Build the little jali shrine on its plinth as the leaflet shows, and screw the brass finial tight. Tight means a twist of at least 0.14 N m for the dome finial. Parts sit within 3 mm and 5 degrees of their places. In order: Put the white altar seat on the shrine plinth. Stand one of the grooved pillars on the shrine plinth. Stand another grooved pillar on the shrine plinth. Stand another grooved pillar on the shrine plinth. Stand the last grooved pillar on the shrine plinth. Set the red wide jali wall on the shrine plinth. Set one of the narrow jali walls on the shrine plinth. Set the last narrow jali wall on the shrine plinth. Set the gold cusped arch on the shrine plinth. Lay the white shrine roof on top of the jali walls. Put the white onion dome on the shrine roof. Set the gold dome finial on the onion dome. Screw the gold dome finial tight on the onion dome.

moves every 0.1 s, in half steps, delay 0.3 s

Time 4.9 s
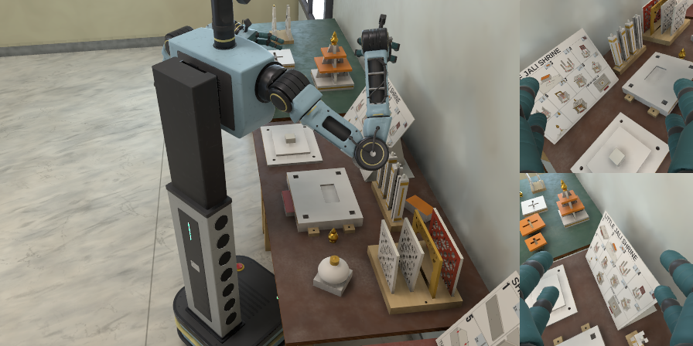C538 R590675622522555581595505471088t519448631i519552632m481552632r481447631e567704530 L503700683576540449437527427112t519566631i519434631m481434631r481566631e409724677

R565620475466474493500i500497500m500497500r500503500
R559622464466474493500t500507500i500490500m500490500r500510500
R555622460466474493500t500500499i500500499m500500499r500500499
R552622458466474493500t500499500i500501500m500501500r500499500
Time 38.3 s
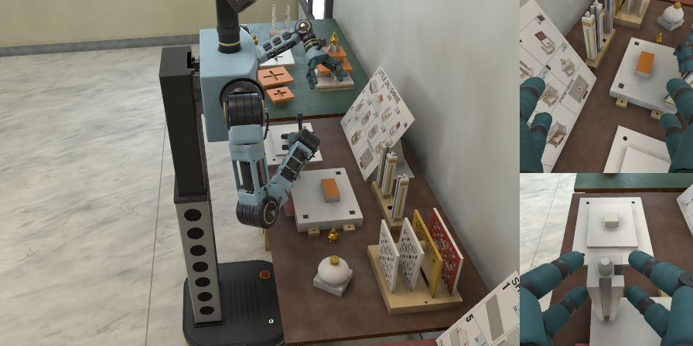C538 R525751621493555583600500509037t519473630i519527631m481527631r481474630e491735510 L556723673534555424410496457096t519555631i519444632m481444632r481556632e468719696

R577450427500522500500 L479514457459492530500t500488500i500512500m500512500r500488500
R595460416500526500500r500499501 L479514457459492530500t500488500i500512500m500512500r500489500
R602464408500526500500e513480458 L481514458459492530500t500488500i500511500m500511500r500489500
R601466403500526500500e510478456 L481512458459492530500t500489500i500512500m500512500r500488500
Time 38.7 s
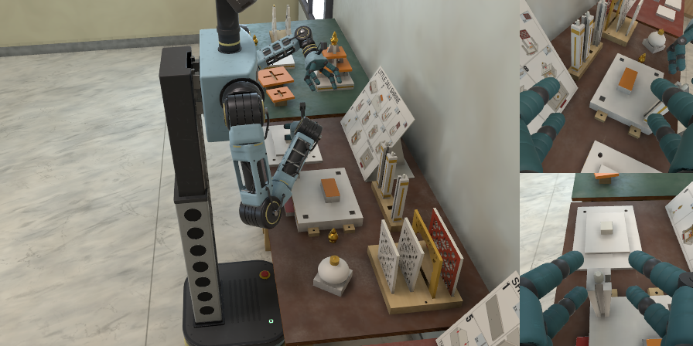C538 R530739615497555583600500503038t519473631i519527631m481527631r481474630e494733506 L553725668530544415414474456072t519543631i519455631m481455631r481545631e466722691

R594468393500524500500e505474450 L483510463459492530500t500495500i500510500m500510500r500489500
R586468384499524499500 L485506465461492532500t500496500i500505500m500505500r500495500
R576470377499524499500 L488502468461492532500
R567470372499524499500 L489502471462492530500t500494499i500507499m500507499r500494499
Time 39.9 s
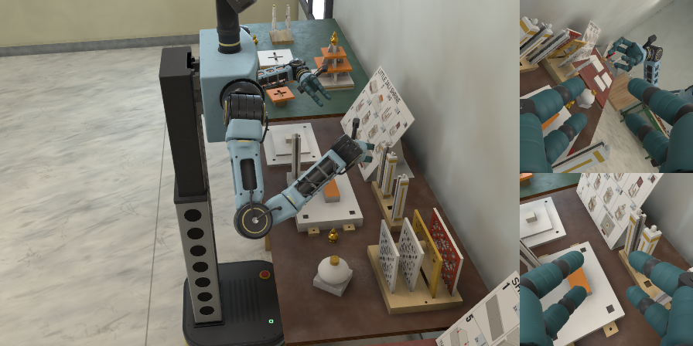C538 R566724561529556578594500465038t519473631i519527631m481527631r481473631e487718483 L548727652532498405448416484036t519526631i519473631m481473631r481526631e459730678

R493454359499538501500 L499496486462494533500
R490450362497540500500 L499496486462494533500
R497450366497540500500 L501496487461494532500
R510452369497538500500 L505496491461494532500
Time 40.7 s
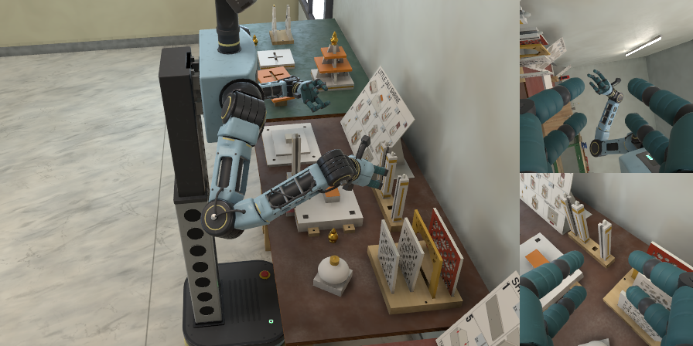C538 R568709513557557559572500431038t519473631i519527631m481527631r481473631e471715481 L549726647545470416484405525036t519526631i519473631m481473631r481526631e453732668

R505494483 L510498498461496532500
L511498499461496532500
L513500501459498530500
L516500501459498530500
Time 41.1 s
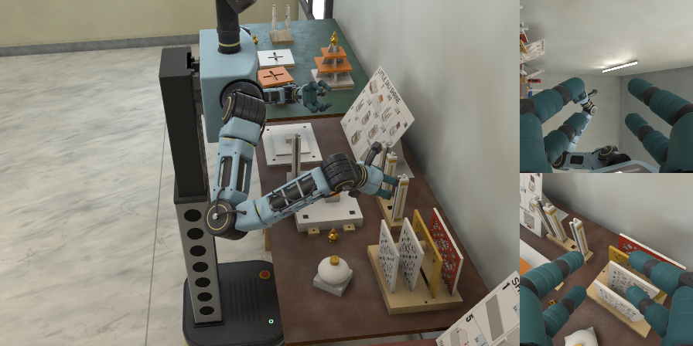C538 R572705502562557554565500424038t519473631i519527631m481527631r481473631e473714479 L551725646553461425500411546037t519526631i519473631m481473631r481526631e450732664

L517500502459498530500
L517502502461498532500
L517502502461498532500
L519504503458498532500
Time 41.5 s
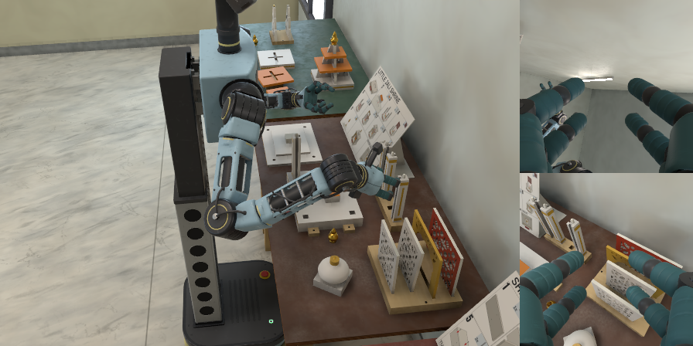C538 R572705501562557553565500424038t519473631i519527631m481527631r481473631e473714479 L553725646560455434513423563037t519526631i519473631m481473631r481526631e449733661

L519504503458498532500
L521504503459500530500
L521504503459500530500
L521506503458500529500
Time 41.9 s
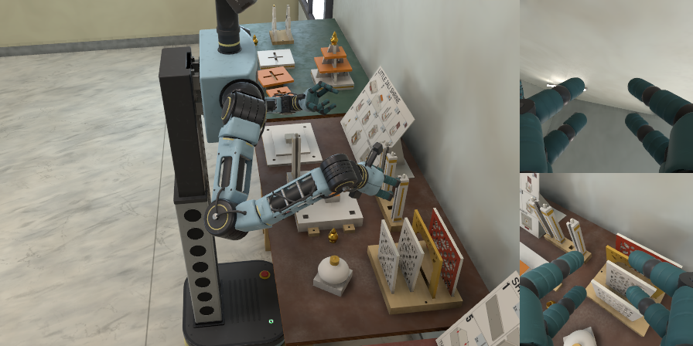C538 R572705501562557553565500424038t519473631i519527631m481527631r481473631e473714479 L557725647570452446525446580037t519526631i519473631m481473631r481526631e447732657

L523508502458500529500
L523508502458500529500
L520506502466500526500
hold
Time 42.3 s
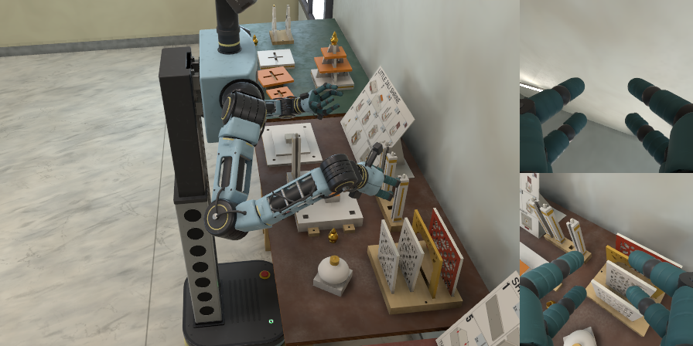C538 R572705501562557553565500424038t519473631i519527631m481527631r481473631e473714479 L561726647578454457532471590037t519526631i519473631m481473631r481526631e446732655

L504502501490500508500
hold
hold
hold
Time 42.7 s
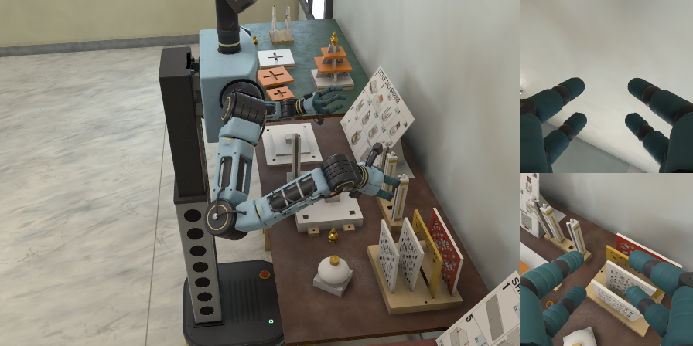C538 R572705501562557553565500424038t519473631i519527631m481527631r481473631e473714479 L564727648583457465535492593037t519526631i519473631m481473631r481526631e446732654

hold
R499500504 L499500504
hold
hold
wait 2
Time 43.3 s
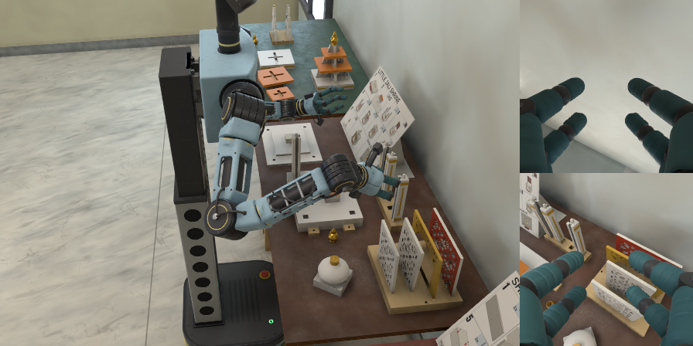C538 R572705501562557553565500424038t519473631i519527631m481527631r481473631e473714479 L565727648584457466535493593037t519526631i519473631m481473631r481526631e446732654

L507502501486500509500
L516504501473500518500
L523506499463502526500
L527508497460502529500
L528508496459502530500
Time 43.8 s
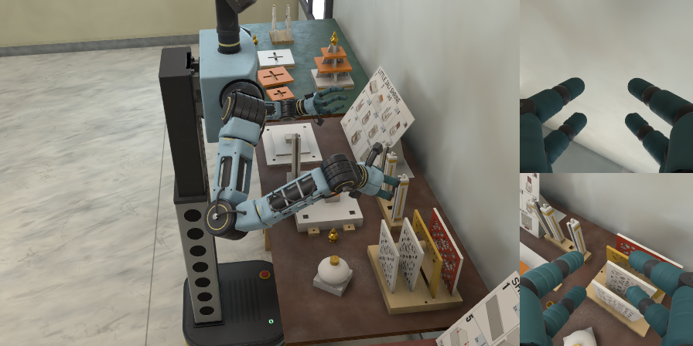C538 R572705501562557553565500424038t519473631i519527631m481527631r481473631e473714479 L566728648585458468535500594037t519526631i519473631m481473631r481526631e446732654

L528508496458502532500
L528508493458502532500
L526508492459502530500
L526508489459502530500
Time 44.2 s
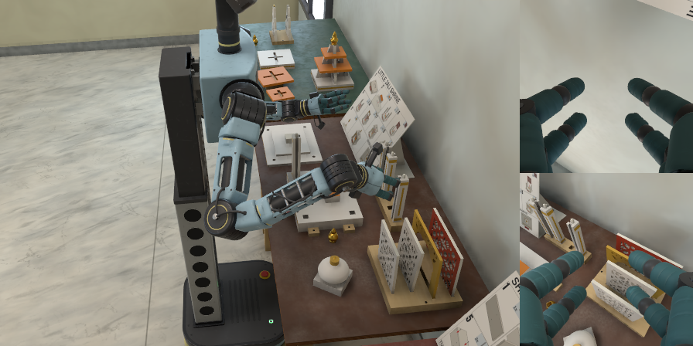C538 R572705501562557553565500424038t519473631i519527631m481527631r481473631e473714479 L571729647591467476534527590037t519526631i519473631m481473631r481526631e446732655

L528506487459502530500
L526506486459502533500
L526504483459502533500
L526504480461504535500
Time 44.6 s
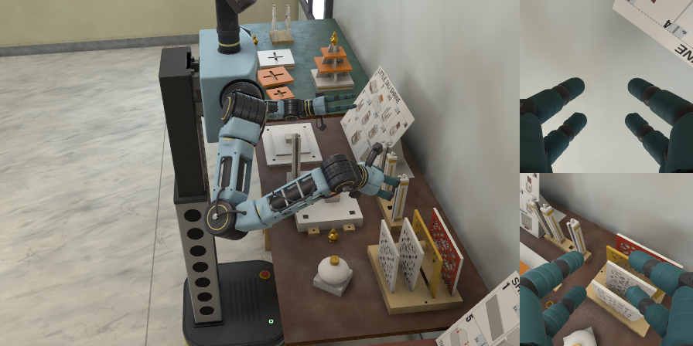C538 R572705501562557553565500424038t519473631i519527631m481527631r481473631e473714479 L576731646596478481528552580037t519526631i519473631m481473631r481526631e447733657

L526504480464504534500
L526502477465504536500
L524502476465502536500
L521500473465502539500
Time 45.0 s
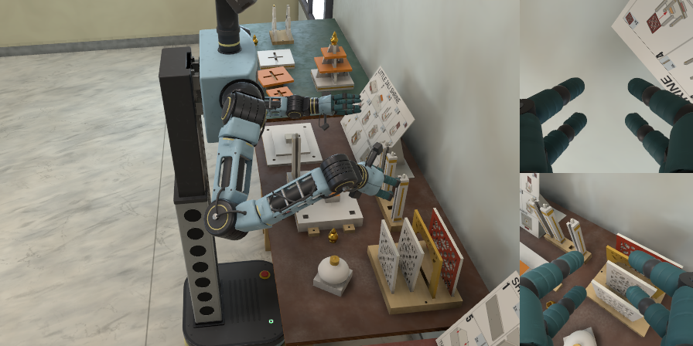C538 R572705501562557553565500424038t519473631i519527631m481527631r481473631e473714479 L580732642598492483517573566037t519526631i519473631m481473631r481526631e451733662

L520500472467502540500
L517500472470502543500
L516498474472502542500
L514498475475502545500
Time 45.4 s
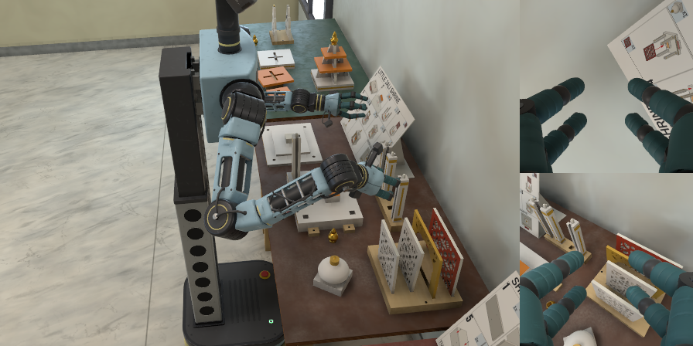C538 R572705501562557553565500424038t519473631i519527631m481527631r481473631e473714479 L584733639598507482503586551037t519526631i519473631m481473631r481526631e455733667

L510500477477502546500
L507502480481500548500
R497498503 L506504484484500548500
L508506488487498550500
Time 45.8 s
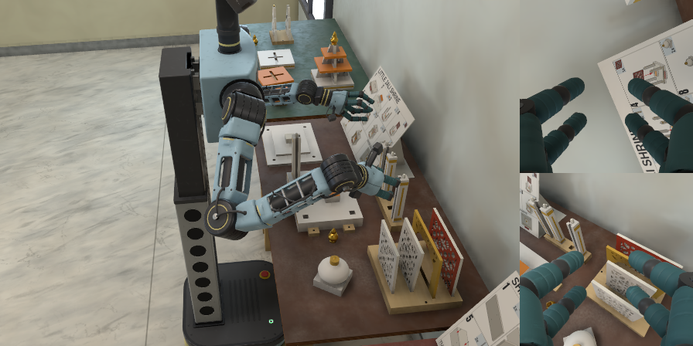C538 R572705501562557553565500424038t519473631i519527631m481527631r481473631e473714479 L587733634593530479479591535037t519526631i519473631m481473631r481526631e466734672

L508510491488498552500
L508512494490498550500
L508516497490498550500
L511518497490498550500
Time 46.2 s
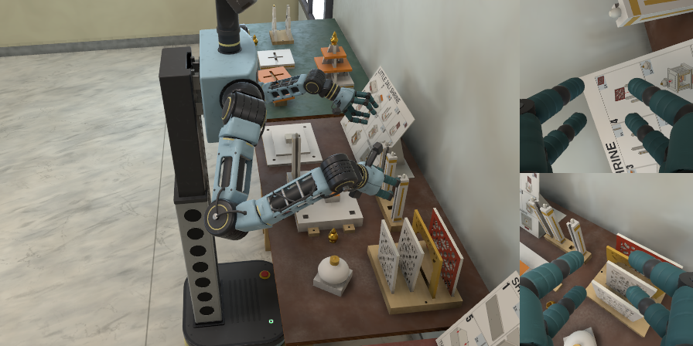C538 R572705502562557553565500424038t519473631i519527631m481527631r481473631e473714479 L589735631582552476454585528037t519526631i519473631m481473631r481526631e478734672

L514520496488498552500
L515522492484500550500
L516522488481502548500
L518522484477502546500
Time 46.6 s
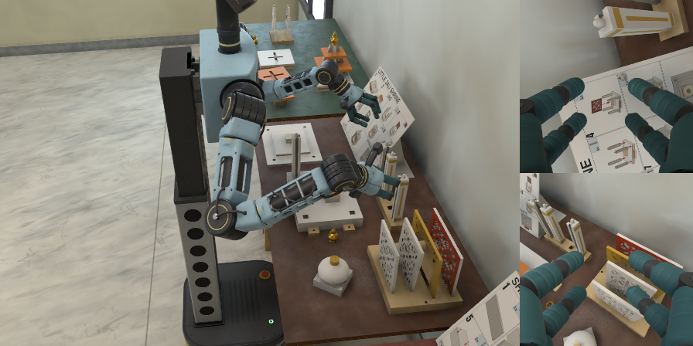C538 R572705502563557553565500424038t519473631i519527631m481527631r481473631e473714479 L591739630565571473432570522037t519526631i519473631m481473631r481526631e491732670

L517520478474502544500
L517518472471502541500
L517518467468502538500
L517516464466500537500
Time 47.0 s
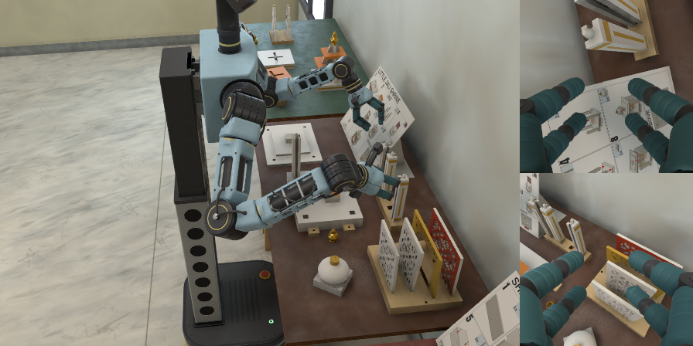C538 R572705502563557553565500424038t519473631i519527631m481527631r481473631e473714479 L593742628546581465417554516037t519526631i519473631m481473631r481526631e499730667

L515514460464500534500
L515512457462498533500
L515510454461496532500
L515508454459494530500
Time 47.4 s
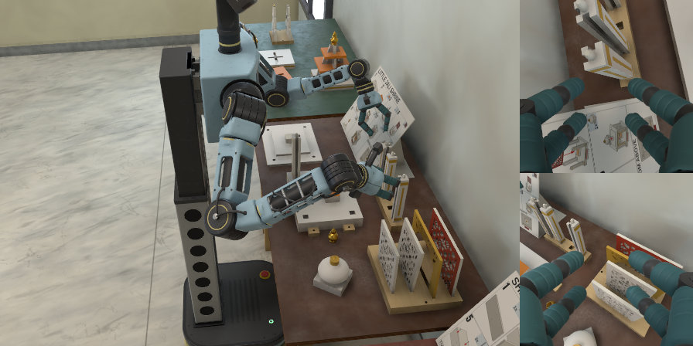C538 R572705502563557553565500424038t519473631i519527631m481527631r481473631e473714479 L596746621525581448406534508037t519526631i519473631m481473631r481526631e510726661

L515508454459492530500
L515506454460490529500
L513506455462490527500
L512504463467490521500
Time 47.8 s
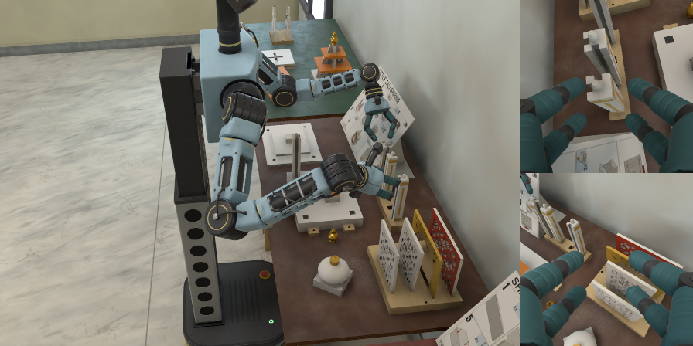C538 R572705502562557553565500424038t519473631i519527631m481527631r481473631e473714479 L599748613513571431402517500037t519526631i519473631m481473631r481526631e516723655

L510502471474492517500
L505502483483494509500
hold
hold
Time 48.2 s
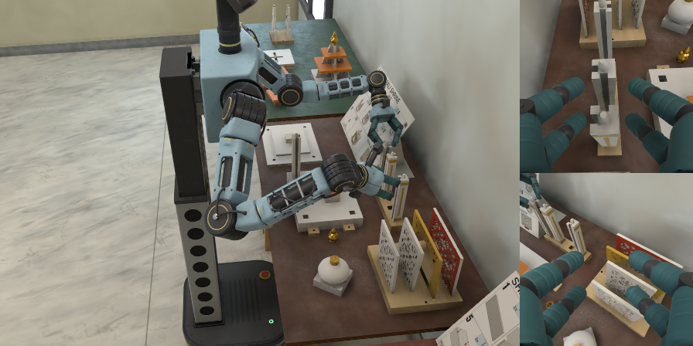C538 R572705502562557553565500424038t519473631i519527631m481527631r481473631e473714479 L601748606508557418400503493037t519526631i519473631m481473631r481526631e520720651

hold
L496498502500500500500
hold
L498506493
L500518482499500501500
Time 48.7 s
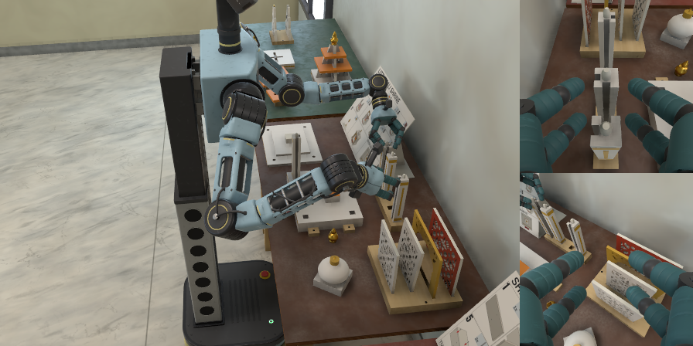C538 R572705502562557553565500424038t519473631i519527631m481527631r481473631e473714479 L602748605508555417400500491037t519526631i519473631m481473631r481526631e520720650

L501528469
L502534462
L501534460
L501532463
L500526470
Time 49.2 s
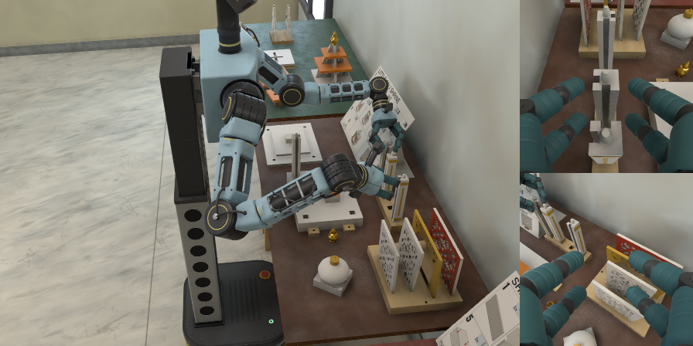C538 R572705502562557553565500424038t519473631i519527631m481527631r481473631e473714479 L602751601507554416400500491037t519526631i519473631m481473631r481526631e521719648

L499518480
hold
hold
hold
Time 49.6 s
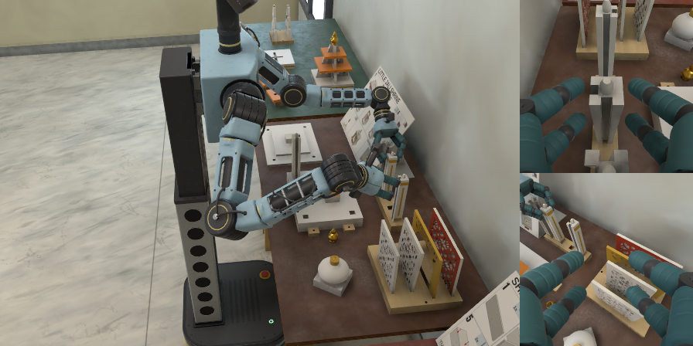C538 R572705502562557553565500424038t519473631i519527631m481527631r481473631e473714479 L602757595507554416400499491037t519526631i519473631m481473631r481526631e523717646

hold
Lt500495500i500505500m500505500r500495500
hold
Lt500495500i500505500m500505500r500495500
Lt500495500i500505500m500505500r500495500
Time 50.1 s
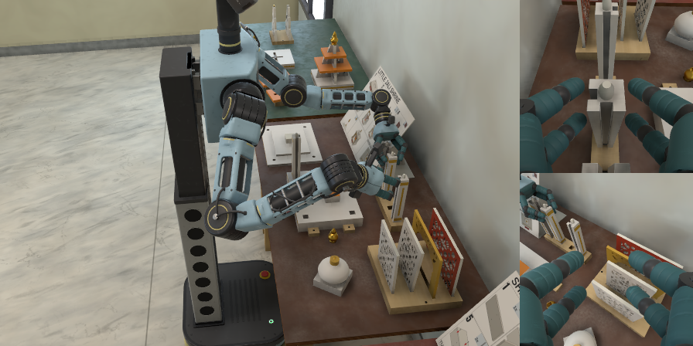C538 R572705502562557553565500424038t519473631i519527631m481527631r481473631e473714479 L603758594507554416400500491037t519526631i519473631m481473631r481526631e523717645

Lt500497499i500503499m500503499r500496499
Lt500490497i500515495m500515495r500484495
Lt500483493i500526489m500526489r500474489
Lt500482493i500527488m500527488r500473488
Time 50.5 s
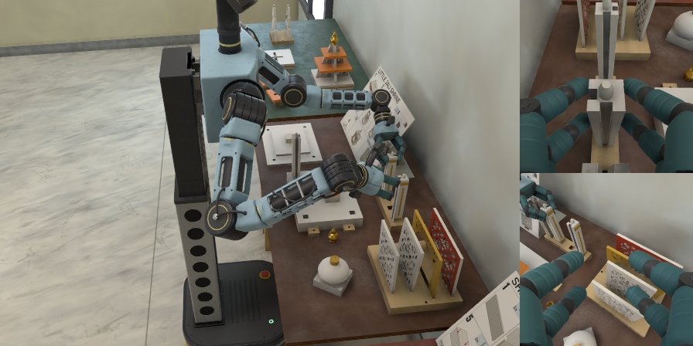C538 R572705502562557553565500424038t519473631i519527631m481527631r481473631e473714479 L603758594507554416400500491025t519520631i519479631m481479631r481520631e523718645

Lt500484494i500525489m500525489r500476489
Lt500486494i500523490m500523490r500477490
Lt500486495i500522491m500522491r500479491
Lt500487495
Li500521491
Lm500521491r500480491
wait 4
L496498502
hold
hold
hold
L497478503
L496460502
L492442500
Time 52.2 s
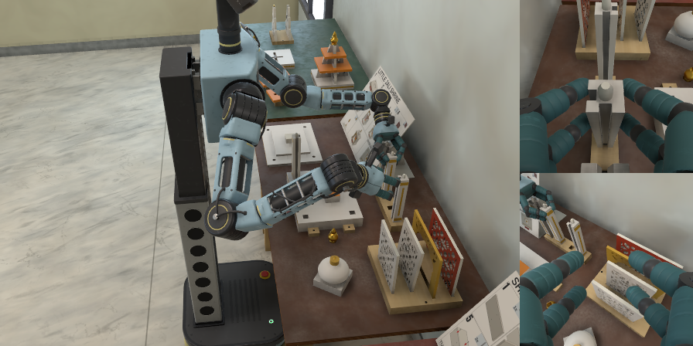C538 R572705502562557553565500424038t519473631i519527631m481527631r481473631e473714479 L602758594507554416400500491022t519518630i519480631m481480631r481518631e522718645

L483434495
L454430485500500500500
L424432474
L396440466
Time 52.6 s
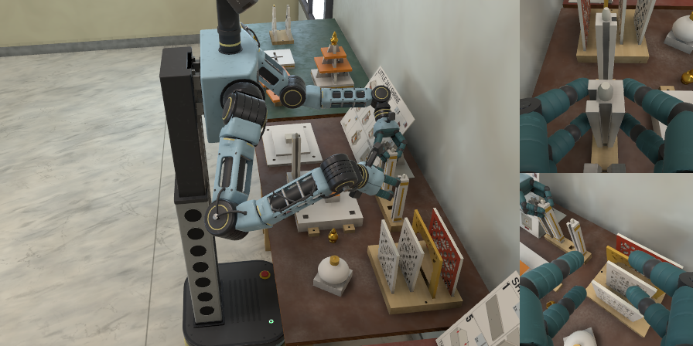C538 R572705502562557553565500424038t519473631i519527631m481527631r481473631e473714479 L602751594507555417400500491022t519518630i519480631m481480631r481518631e521719645

L382448461
L375460457
L370472456
L369482454i500522491m500522491r500479491
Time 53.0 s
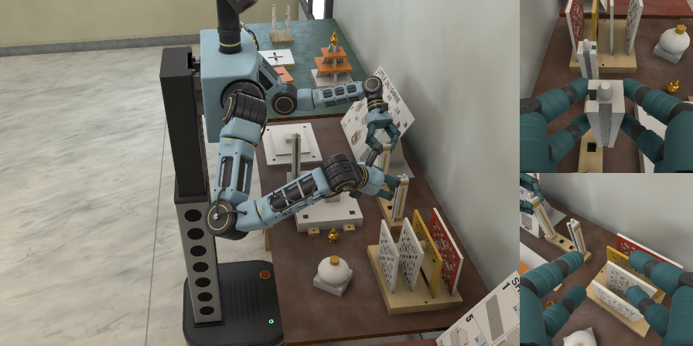C538 R572705502562557553565500424038t519473631i519527631m481527631r481473631e473714479 L590741590508555417400500490022t519518630i519480631m481480631r481518631e509728643

L367490456
L367498456e393526481
L367504456e387518484
L369510454
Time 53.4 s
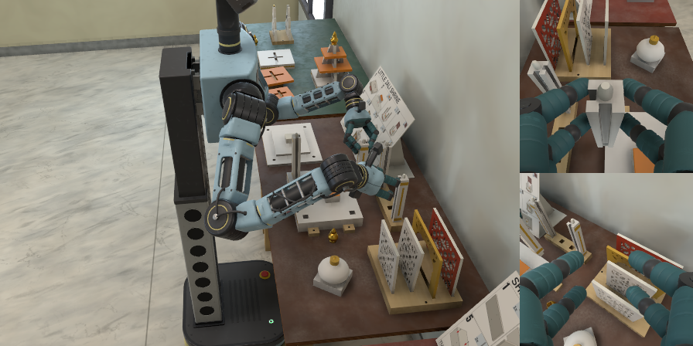C538 R572705502562557553565500424038t519473631i519527631m481527631r481473631e473714479 L573737583509555417401500490022t519518630i519480631m481480631r481518631e497734641

L370518456
L375526457
L382534461
L408542471
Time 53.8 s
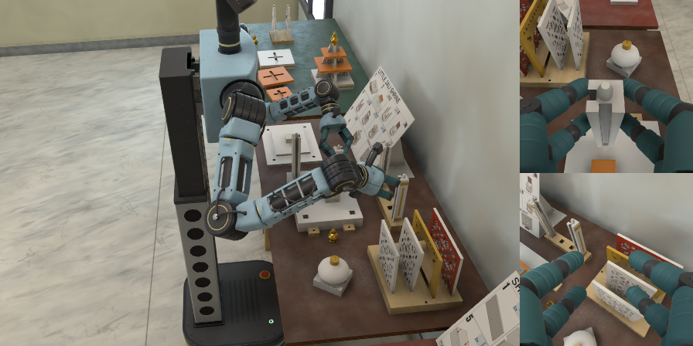C538 R572705502562557553565500424038t519473631i519527631m481527631r481473631e473714479 L549738575509555417401500490022t519518630i519480631m481480631r481518631e474738639

L440546480
L470536492
L486520498
hold
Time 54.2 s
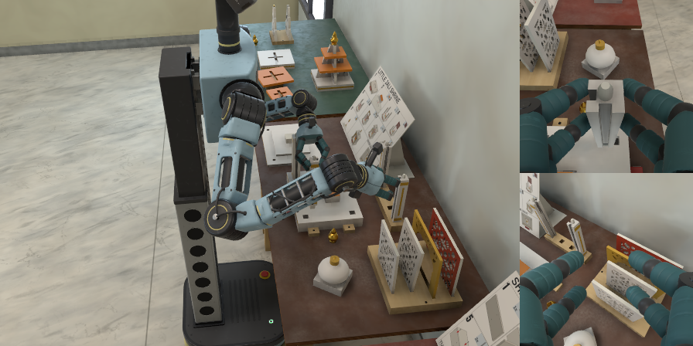C538 R572705502562557553565500424038t519473631i519527631m481527631r481473631e473714479 L532743569508555417400500490022t519518630i519480631m481480631r481518631e458736641

hold
hold
L500508500
L500516500
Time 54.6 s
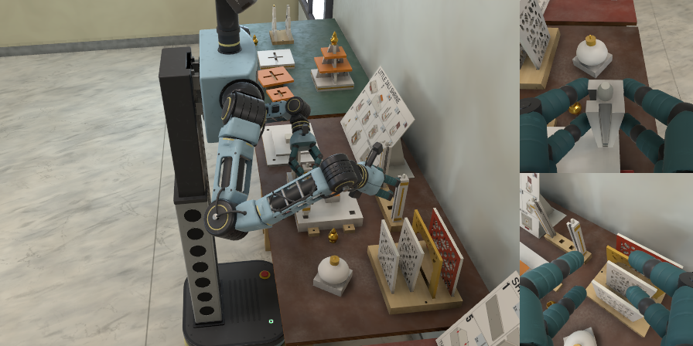C538 R572705502562557553565500424038t519473631i519527631m481527631r481473631e473714479 L529747568508554416400500491022t519518630i519480631m481480631r481518631e456736642

L500520500
L500520500
L499522501
L499524501
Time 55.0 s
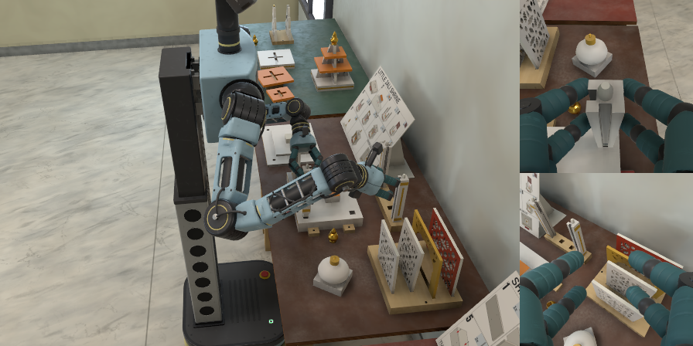C538 R572705502562557553565500424038t519473631i519527631m481527631r481473631e473714479 L529749567507554416400500491022t519518630i519480631m481480631r481518631e456736642

L497526503
L499524501e494498497
L499516501e496498496
Le497500494
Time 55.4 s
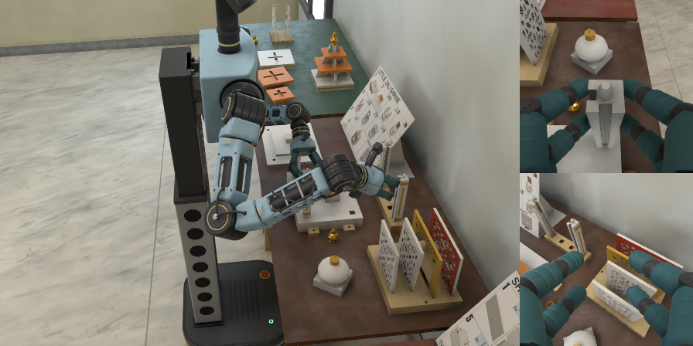C538 R572705502562557553565500424038t519473631i519527631m481527631r481473631e473714479 L529753567507555416400500491022t519518630i519480631m481480631r481518631e456736643

L497504503
hold
hold
L499502501t500491497i500517494m500517494r500484494
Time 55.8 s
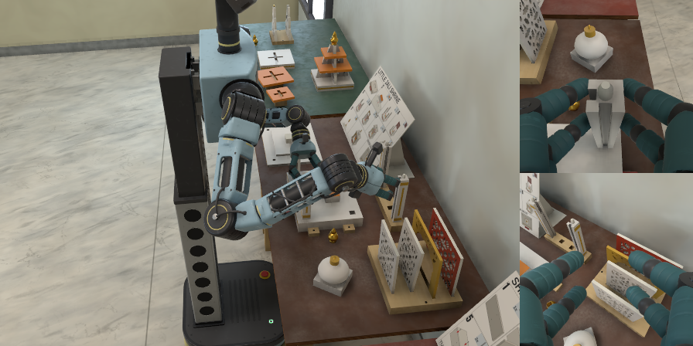C538 R572705502562557553565500424038t519473631i519527631m481527631r481473631e473714479 L530755567508554416400500491022t519518630i519480631m481480631r481518631e455736642

L499500501t500497499i500506498m500506498r500494498
Lt500501500i500499500m500499500r500501500
Lt500503500i500497500m500497500r500503500
Lt500505500i500495500m500495500r500505500
Lt500507500i500494500m500494500r500507500
Lm500496500
Li500498500
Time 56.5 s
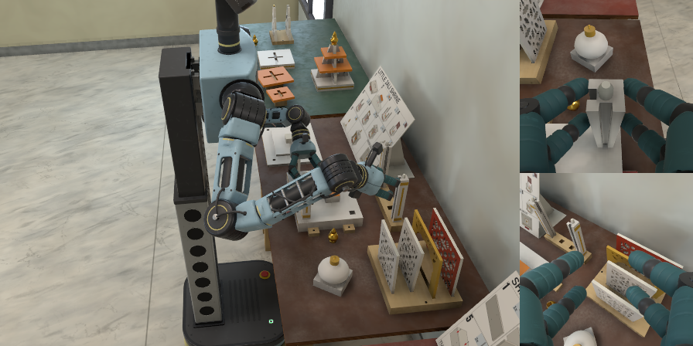C538 R572705502562557553565500424038t519473631i519527631m481527631r481473631e473714479 L530755567508554416400500491028t519522630i519477631m481477631r481522631e455736642

hold
hold
L499474501
L499452501
L499452501e516504512
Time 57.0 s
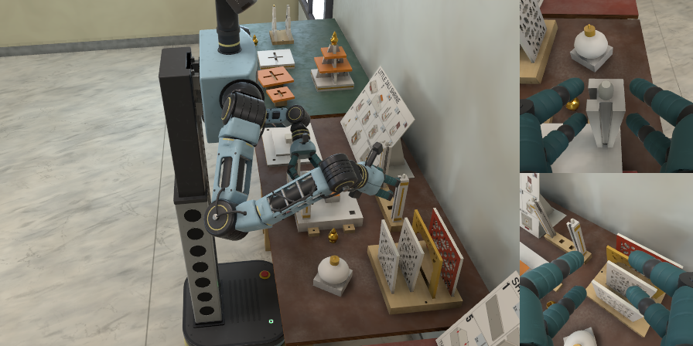C538 R572705502562557553565500424038t519473631i519527631m481527631r481473631e473714479 L530755567507555416400500491038t519527631i519473631m481473631r481527631e455736642

Le523508531
L499480501i500501500m500501500r500499500e528508544
L497462503t500496500i500506499m500506499r500493499
L503436506499498499500t500500501i500501500m500501500r500499500
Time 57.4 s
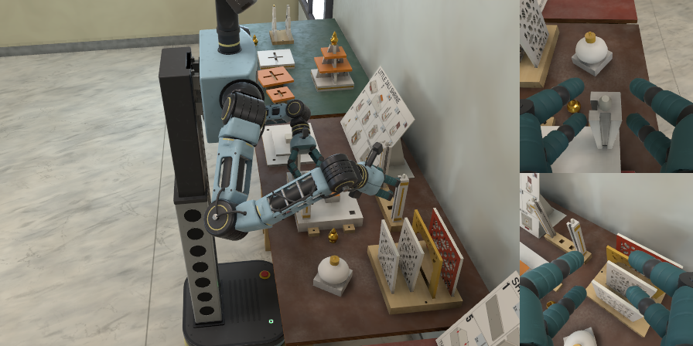C538 R572705501562557553565500424038t519473631i519527631m481527631r481473631e473714479 L530749567508555417400500491038t519528631i519473631m481473631r481527631e457736644

L523426510499486499500t500497500i500505499m500505499r500494499
L543432518500474500500t500501501i500497501m500497501r500503501
L564454525500462500500
L572474530500456500500t500501500i500497501
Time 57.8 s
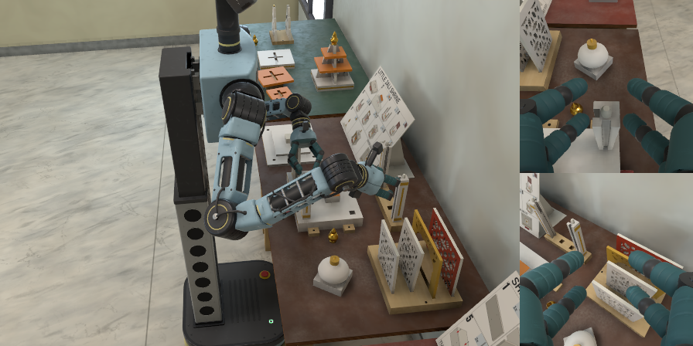C538 R572705502562557553565500424038t519473631i519527631m481527631r481473631e473714479 L530742568508555417401500490034t519526631i519476630m481476630r481524631e460737647

L574490534499452499500r500502500
L571496537499450499500
L569500540499450499500
L564500542501450499500
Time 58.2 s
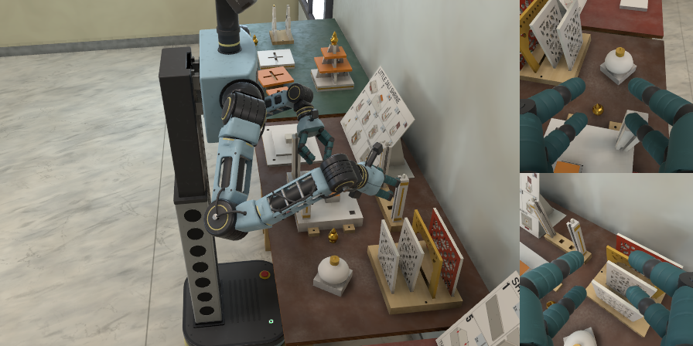C538 R572705502562557553565500424038t519473631i519527631m481527631r481473631e473714479 L542735572527555421406500467036t519526631i519474631m481474631r481526631e463737642

L562502545501448499500
L558502547501448499500
L551506551500448500500e482492478
L544508553500450500500e482496490
